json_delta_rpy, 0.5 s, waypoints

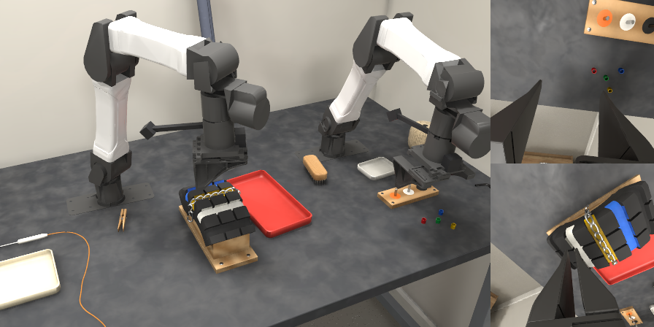R 310 -150 165, 4 2 -100, -95 30 -3, 9. L 397 294 123, -5 -3 -100, 1 100 -3, 75. Camera 1135 -380 757, -78 31 -54, 36 93 0

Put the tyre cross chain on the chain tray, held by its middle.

{"right": {"position": {"x": -31.7, "y": 43.1, "z": -10.0}, "rotation": {"roll": -1.2, "pitch": 1.4, "yaw": 21.9}}}
